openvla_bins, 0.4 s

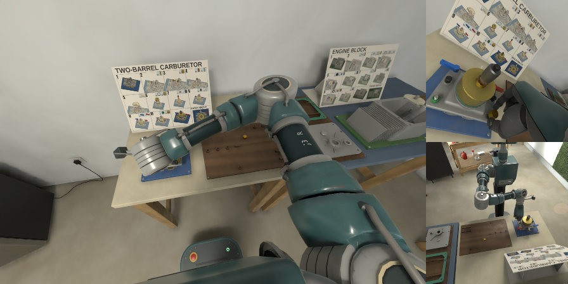R -137 60 542, 4 59 81, 8 -81 58, 9, tips 17 29 125, 16 62 126, 7 45 70, -10 41 63, -22 40 56. Base. Head -10 52. Camera 542, 0 -61 -79

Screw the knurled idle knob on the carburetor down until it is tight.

128 128 128 128 128 128 12 115 132 128 138 123 128 128 128 128 128 128 128 128 128 128 128 128 128 128 128
